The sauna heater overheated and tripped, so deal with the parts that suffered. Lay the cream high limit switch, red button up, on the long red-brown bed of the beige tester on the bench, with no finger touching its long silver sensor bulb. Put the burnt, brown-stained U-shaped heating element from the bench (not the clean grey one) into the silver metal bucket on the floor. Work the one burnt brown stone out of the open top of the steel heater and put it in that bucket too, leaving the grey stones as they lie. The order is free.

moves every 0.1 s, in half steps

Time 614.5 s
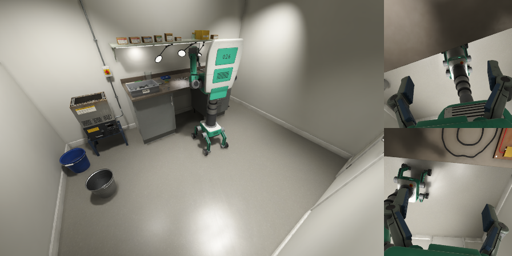C539 R627632828500600500591500542116e607572745 L514633779500600500591500542116e503571694

R499496497 L499498497
B503496496
B509485486
B517472473
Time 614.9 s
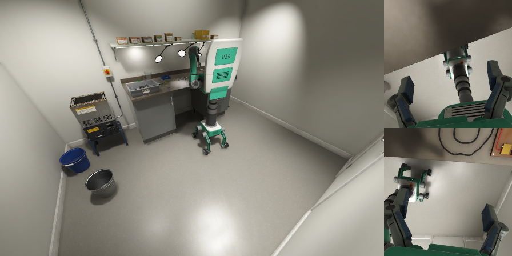C539 R631630829501600500592499540116e610572747 L517633783501600500592499540116e505571698

B523460463
B527453457
B528453456
B524460460
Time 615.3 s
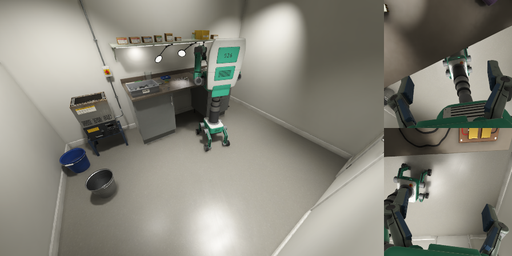C539 R667633841499600499596501528116e632572761 L548633809499600499596501528116e522572724

B518471470
B510485484
hold
hold
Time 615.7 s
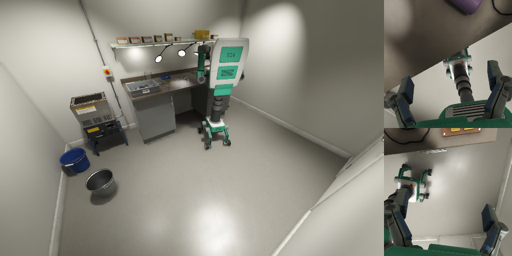C539 R677632842499600500597501524116e640572763 L557633815499600500597501524116e528571734

hold
hold
hold
hold
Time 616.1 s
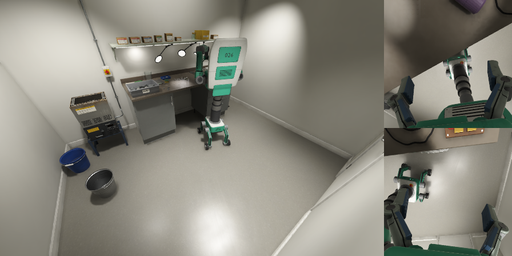C539 R674631842500600500597500524116e639572764 L555633815500600500597500524116e527571734

L510496499
hold
hold
hold
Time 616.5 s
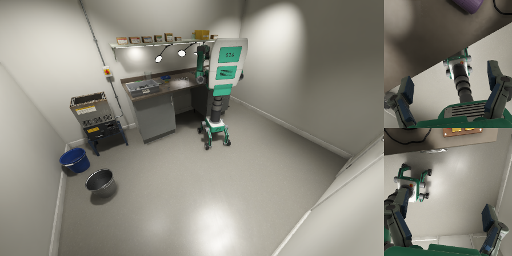C539 R676632842500600500597500524116e641572764 L556633815500600500597500524116e529571734

R496496495 L482504499500494500460 B500500500
R499496497 L470514504502488501460
L451526510504478502460
L433534514505470503500
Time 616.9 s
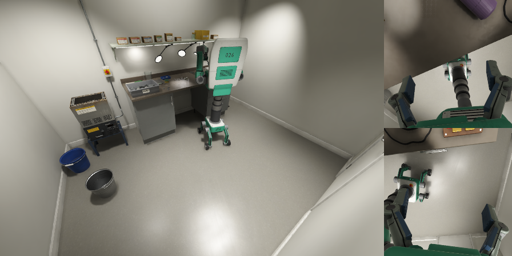C539 R676632842500600500597500524116e641572764 L548637817499600501593501536106e527571734

L421538516505466503460
L414540517505464503472
L414542517504462505500
L415542518504462505500
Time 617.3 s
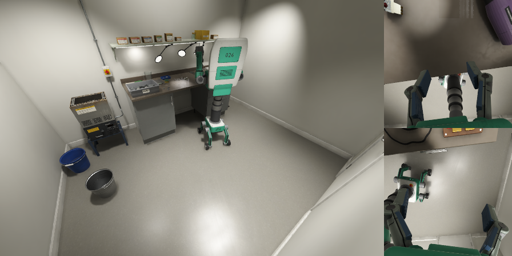C539 R676632842500600500597500524116e641572764 L531646821496600503580502560066e523572736

L415544518504464505500
L415544518506464506500
L415542518506464506500
L415540518504462505500
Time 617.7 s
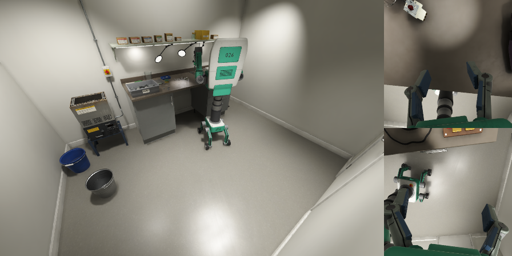C539 R676632842500600500597500524116e641572764 L513656825491600505561502579066e521575741

L415540518504462505500
L418540517506464506500
L421538516506464506500
L425536516503464506500e479534539
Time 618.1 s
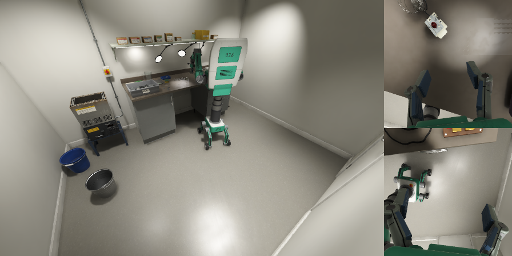C539 R676632842500600500597500524116e641572764 L495665829487599505537501593066e517580747

L428536516503462506500
L428536516503462506500
L431532515502464508500
L436530513502466508500
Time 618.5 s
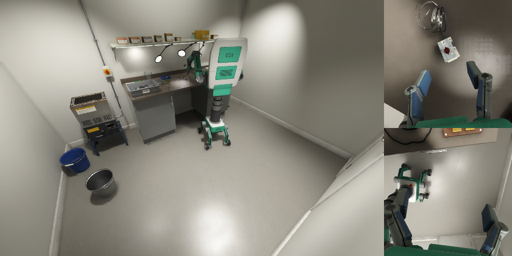C539 R676632842500600500597500524116e641572764 L480673833481598501510501599066e514588755

L446526512502468505500
L454522509502474505500
L465516506502482505500
L478508504501488503500
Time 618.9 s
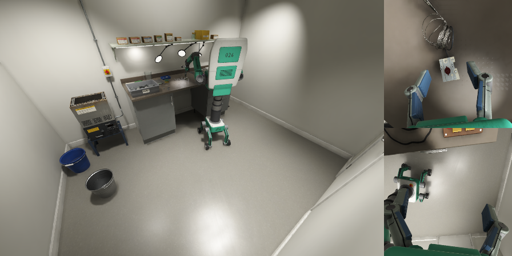C539 R676632842500600500597500524116e641572764 L471678835478598498493500600066e511594761

L488502501502494501500
L496498498502498501500
hold
hold
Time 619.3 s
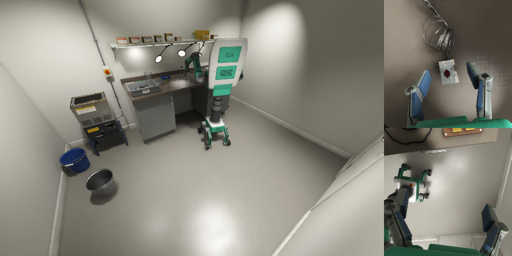C539 R676632842500600500597500524116e641572764 L470679835478598498491500600066e511595761

hold
hold
L500496496
L500494496
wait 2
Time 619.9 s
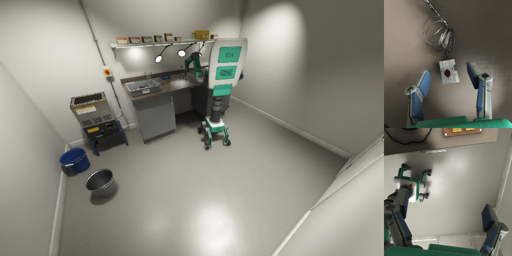C539 R676632842500600500597500524116e641572764 L470678835478598498491500600066e511595761

hold
L498508495
L497520494500498500500
L497536494
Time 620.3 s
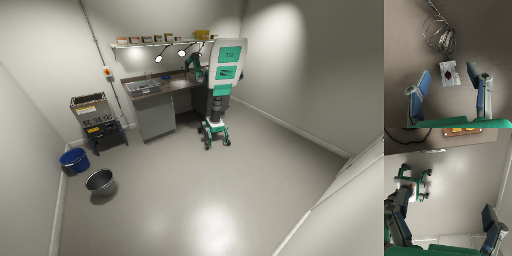C539 R676632842500600500597500524116e641572764 L470681835478598498490500600066e511596762

L497544494499498502500
L498544492
L498536495
L500528496
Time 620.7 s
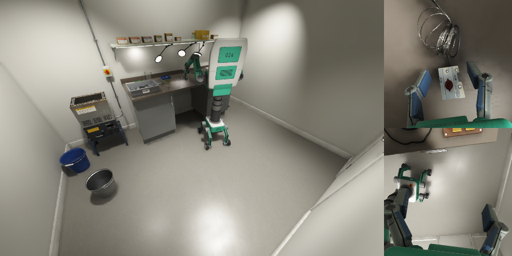C539 R676632842500600500597500524116e641572764 L469691834477597497490500599066e511599764

L501522498
L501510498
hold
hold
L499496497500500500460
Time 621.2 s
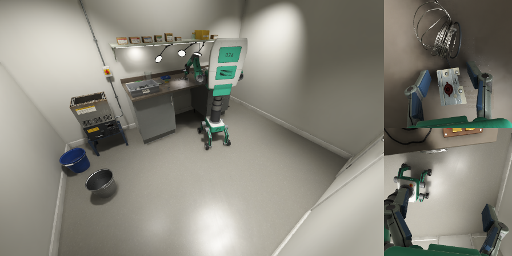C539 R676632842500600500597500524116e641572764 L470693834477597497490500599066e511600765

L499498497500500500460
L499498497500500500460
hold
hold
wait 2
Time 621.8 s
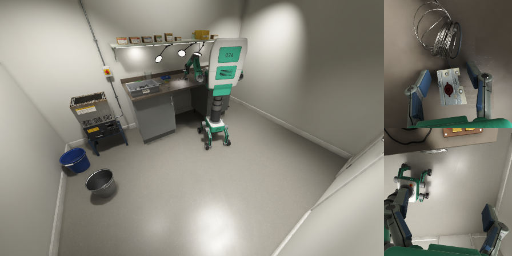C539 R676632842500600500597500524116e641572764 L469693834477597497490500599059e511601765

L501496498501500498460
L501496498501500498464
hold
hold
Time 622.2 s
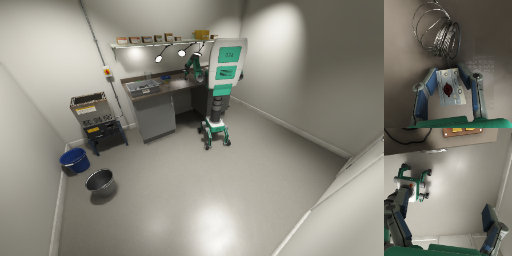C539 R676632842500600500597500524116e641572764 L470693834478598498490500599034e510600765

hold
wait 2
L500482496
L502464496
L507444495499504502500
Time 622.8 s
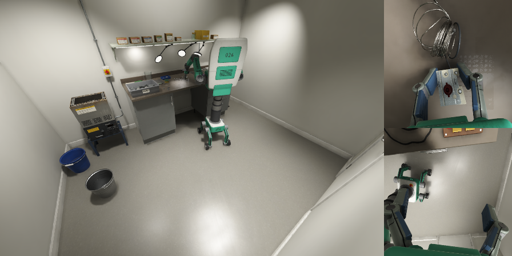C539 R676632842500600500597500524116e641572764 L470690834478598498490500599034e511599764

L515430490499508502500
L531424485500514500500
L545426479500518500500
L563432473500526500500
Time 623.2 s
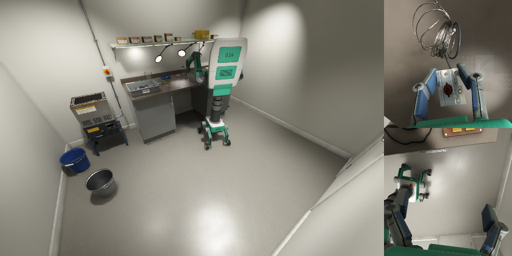C539 R676632842500600500597500524116e641572764 L476675832477597500499500600034e515590757

L576438469500532500500e531450451
L580442466500534500500e528452449
L582444467498534499500
L580446466498534499500
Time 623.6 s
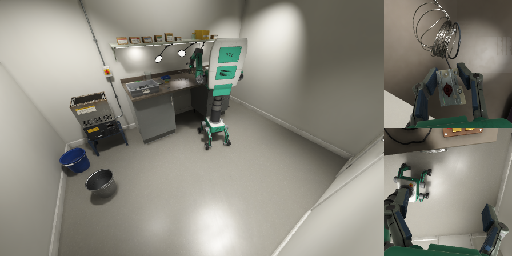C539 R676632842500600500597500524116e641572764 L492663825477597506524500597034e523578745

L577448467498534499500
L566454470498530499500
L556462476498524499500
L539472482500516500500
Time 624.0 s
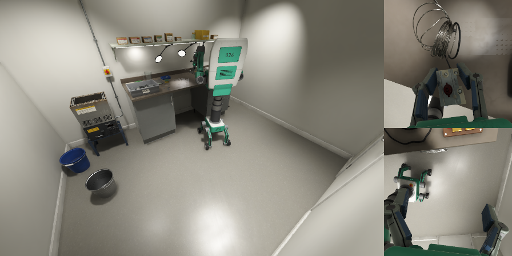C539 R676632842500600500597500524116e641572764 L507654819479597510544501590034e528571734

L525482488500512500500
L510490494
L502494496
hold
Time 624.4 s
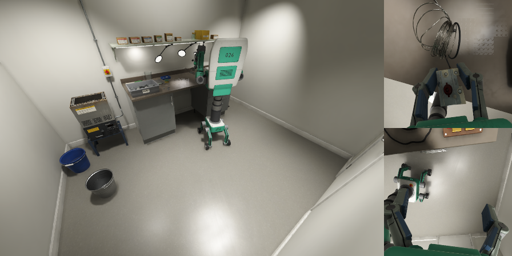C539 R676632842500600500597500524116e641572764 L511652818479597511549501587034e529570732

hold
hold
B502496499
B504488497
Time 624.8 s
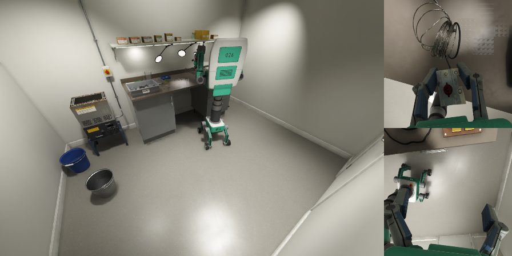C539 R676631842500600500597500524116e641572765 L511652819480597511549500587034e530570732

B507479494
B511471492
B514464490
R512504502 B516457487
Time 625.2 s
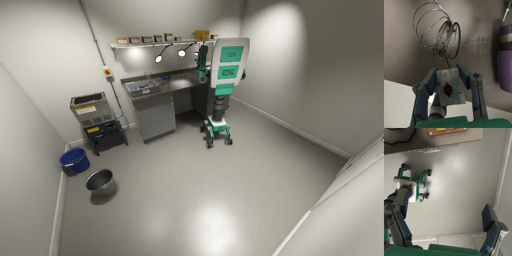C539 R691632848500600500598500521116e653572771 L526652829480597511552500586034e541570741

B518451485
B520446484
B522441483
B523437482
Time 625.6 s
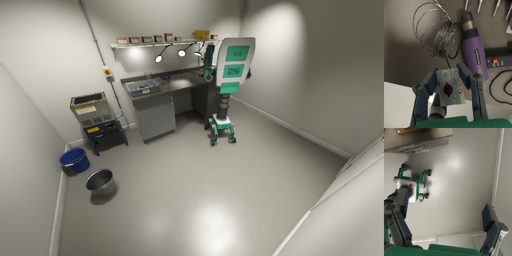C539 R720632857500600500599500517116e677572782 L553652846481597512556501583034e563570757

B524435481
B524434480
B524433480
B524433481
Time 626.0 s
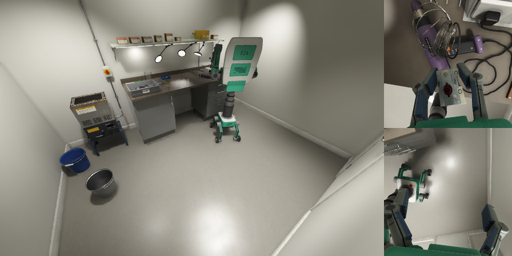C539 R754632867500600500599500511116e706572793 L587652865481597513560501580034e591570775

B524435481
B523438482
B521442483
L497496496501500498500 B519447484
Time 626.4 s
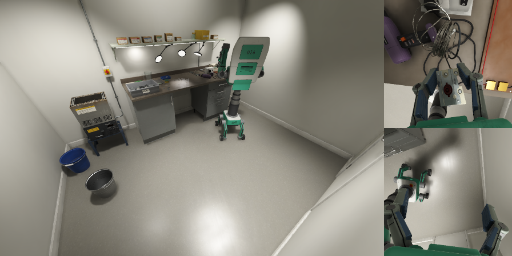C539 R787632873500600500600500506116e734572802 L620652881482597514565501576034e618570791

B517452486
L493498496 B515459488
B513466490
B510474492
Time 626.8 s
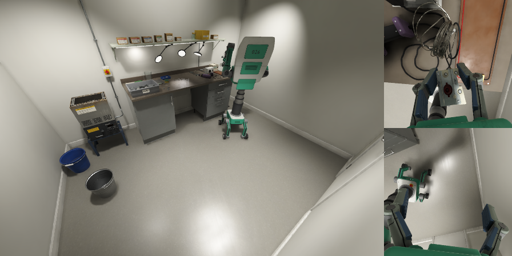C539 R807632877500600500600500502116e753572808 L641652890483597515567501574034e637570801

B507482495
B504491497
hold
hold
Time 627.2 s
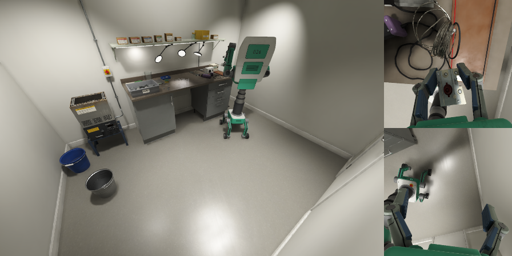C539 R811632877500600500600500501116e758572809 L645652892483597515568500574034e642570803

hold
hold
hold
hold
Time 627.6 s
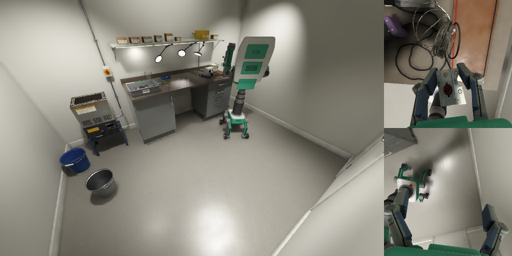C539 R810632877500600500600500501116e758572809 L644652892483597515568500574034e642570803

hold
hold
hold
hold
L503506506500504500500
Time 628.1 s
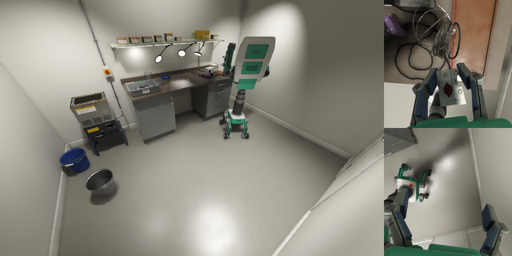C539 R811632877500600500600500501116e759572810 L644652892483597515568500574034e643570803

L512518516500510500500
L520536531500516500500
L527550542501522498500
L531564548501526498500
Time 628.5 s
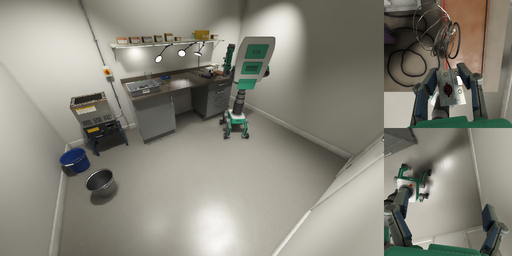C539 R811632877500600500600500501116e759572809 L649659898485597517575500566034e643574811

L529570547501528498500
L523576537501530498500
L514576528501528498500
L508568515502522501500
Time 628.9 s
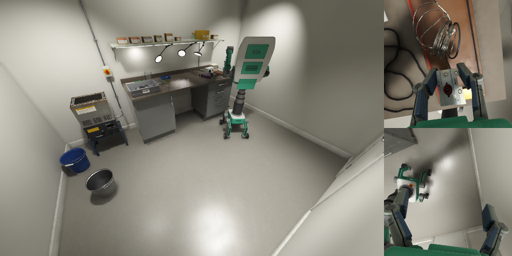C539 R811632877500600500600500501116e759572809 L654676907489598519587500549034e642583823

L502556508502516501500
L501544503503510499500
L500534500501504498500
L499528497500502500500
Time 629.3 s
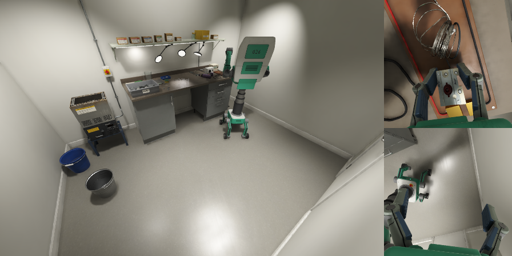C539 R811632877500600500600500501116e759572809 L655687909491598520591500541034e642587828

L499522497
L497510496
hold
hold
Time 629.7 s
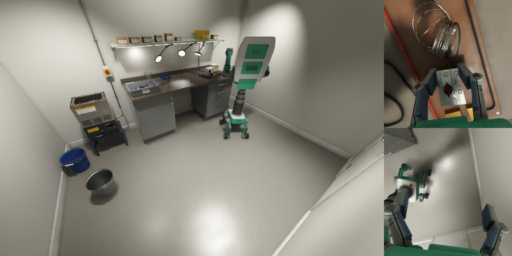C539 R811632877500600500600500501116e759572809 L655690908491597520591500541034e643589829

hold
L498500499500500500537
hold
hold
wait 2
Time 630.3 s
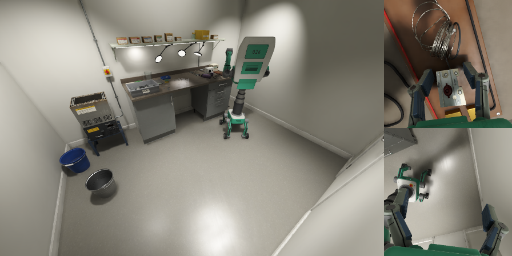C539 R811632877500600500600500501116e759572809 L655691909491598520591500541068e643589829

hold
L497494496
L498480499
L496462498
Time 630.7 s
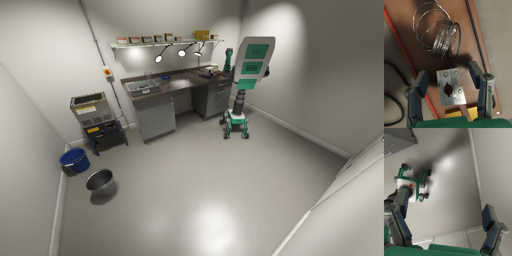C539 R811632877500600500600500501116e759572809 L655689909491598520591500541072e643588829

L495436497
L486418492e476474478
L462420482500498500500
L434436471502496501500
